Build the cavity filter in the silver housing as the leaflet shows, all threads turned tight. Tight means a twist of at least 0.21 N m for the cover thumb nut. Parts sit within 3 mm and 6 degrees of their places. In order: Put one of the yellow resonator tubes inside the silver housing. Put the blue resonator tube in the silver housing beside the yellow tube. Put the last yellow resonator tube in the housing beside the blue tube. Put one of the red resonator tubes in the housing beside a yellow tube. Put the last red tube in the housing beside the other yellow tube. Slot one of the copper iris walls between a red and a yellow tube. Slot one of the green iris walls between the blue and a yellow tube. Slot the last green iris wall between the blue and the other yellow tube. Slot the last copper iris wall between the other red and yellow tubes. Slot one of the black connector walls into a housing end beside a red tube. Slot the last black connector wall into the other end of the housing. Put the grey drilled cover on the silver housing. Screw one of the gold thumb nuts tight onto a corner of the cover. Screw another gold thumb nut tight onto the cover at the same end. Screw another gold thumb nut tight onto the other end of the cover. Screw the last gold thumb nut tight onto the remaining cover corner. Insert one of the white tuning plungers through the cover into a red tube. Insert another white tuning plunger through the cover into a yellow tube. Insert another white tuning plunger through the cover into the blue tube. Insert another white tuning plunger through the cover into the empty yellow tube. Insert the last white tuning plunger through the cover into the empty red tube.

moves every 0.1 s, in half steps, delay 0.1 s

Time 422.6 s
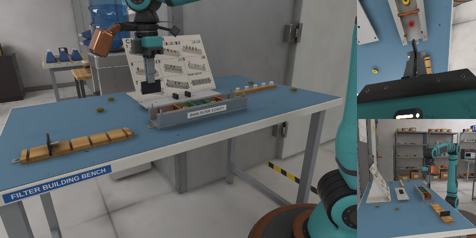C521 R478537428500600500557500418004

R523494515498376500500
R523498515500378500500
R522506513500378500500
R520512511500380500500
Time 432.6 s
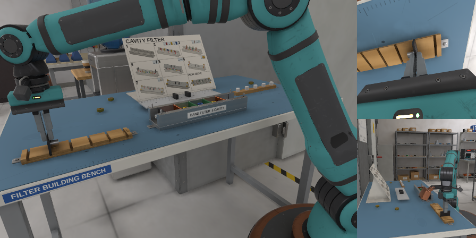C521 R413563389500600500412500453004

R517416507
R542412522
R571430539
R596458554
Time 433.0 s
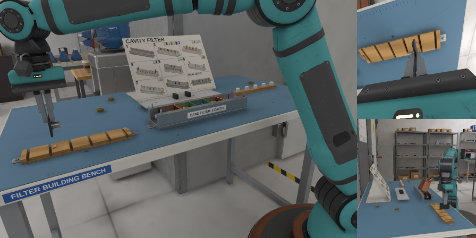C521 R417550391500600500412500452004

R609478560
R613490563
R613494563
R613494563
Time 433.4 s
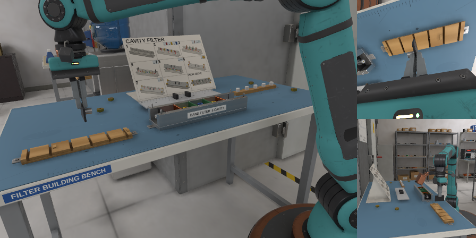C521 R436547403500600500412499453004

R613494563
R613494563
R613494563
R613494561
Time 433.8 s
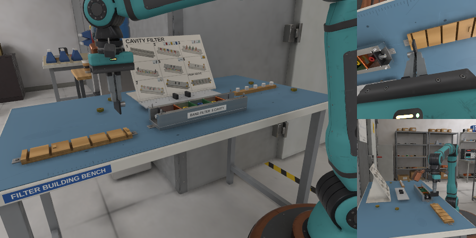C521 R456546414500600499412499453004

R613494563
R613494563
R613494563
R613494563
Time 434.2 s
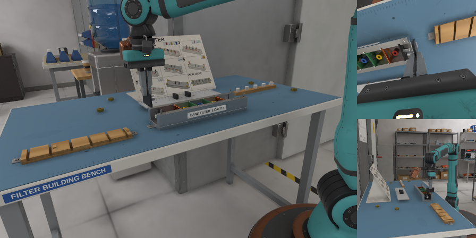C521 R477546426500600499412499453004

R613494563
R613494563
R613494563
R613494563
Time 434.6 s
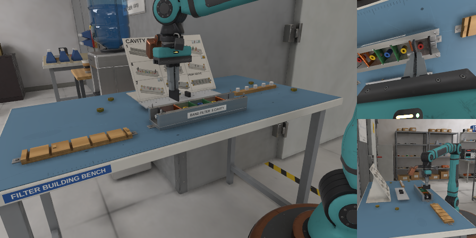C521 R497545438500600499412499453004

R613494563
R613492563
R613492563
R613494563
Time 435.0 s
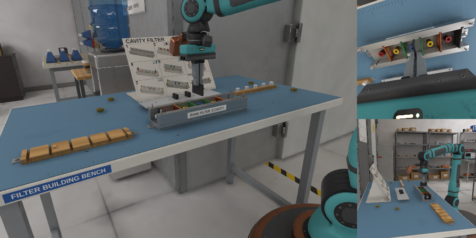C521 R517545449499600499412499453004

R614494565
R611496563
R607498560
R593508552
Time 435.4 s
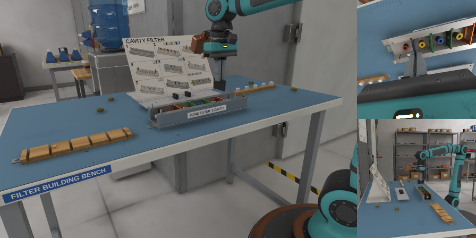C521 R538544461499600499412499453004

R574522543
R549530529
R527530514
R511522504
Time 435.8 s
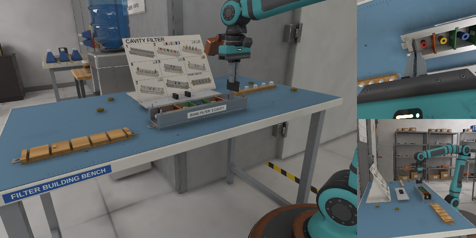C521 R550549468500600499412499453004

hold
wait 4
R500498498
R500500498
hold
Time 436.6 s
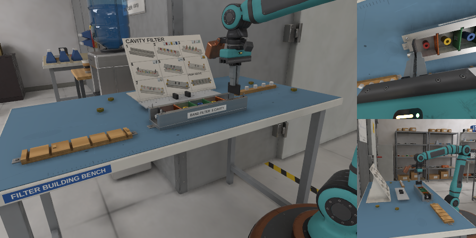C521 R550551468500600500412500452004

R500498498
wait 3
R500500500502500498500
R500504500
R500508500502500498500
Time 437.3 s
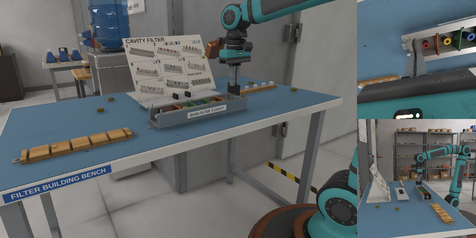C521 R550551468501600500412501453004

R502510498
R502510498
R502510498
R500510498
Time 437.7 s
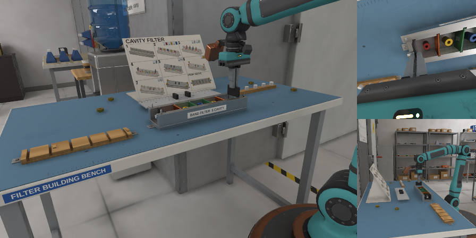C521 R550553468501600501412501453004

R500510498
R500510498
R502510500
R502510498
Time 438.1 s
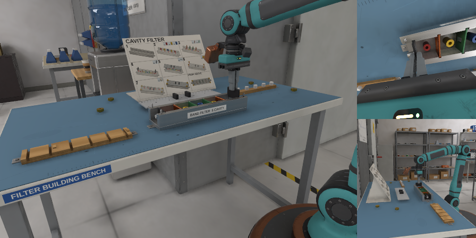C521 R550556468501600501412502453004

R502510498
R500510498
R500510498
R502510500
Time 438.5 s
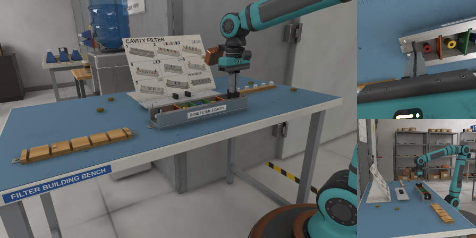C521 R550558468501600501412501453004

R502510498
R502510498
R500510498
R500510498
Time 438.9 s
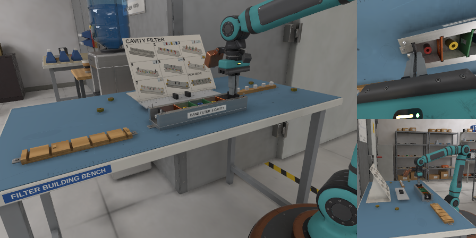C521 R550560468501600501412501453004

R500510498
R502510498
R502508498
hold
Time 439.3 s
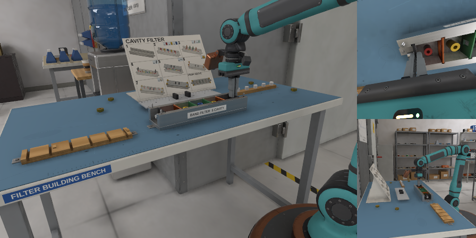C521 R550562468501600501412501453004

hold
hold
R500500498500500500511
hold
hold
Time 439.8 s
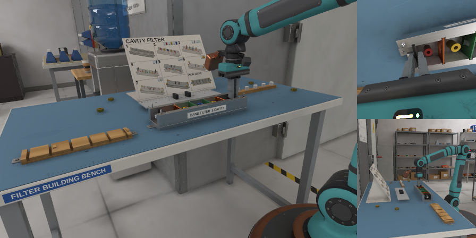C521 R550563468501600501412501453015

R502498500
R502488500
R502474500
R494456503
R481442509
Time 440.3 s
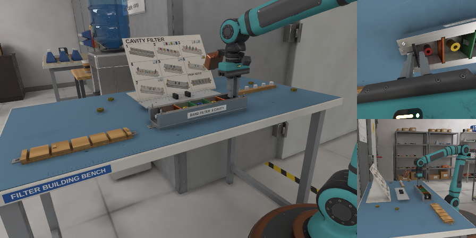C521 R550561468501600501412501453015

R472442515
R472458515
R474474512500488500500
R476484512500466500500
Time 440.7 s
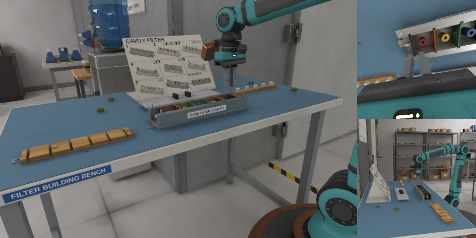C521 R546552471501600501412501453015

R476488512500436500540
R476492512500406500540
R476492512500386502540
R478494512500378502537
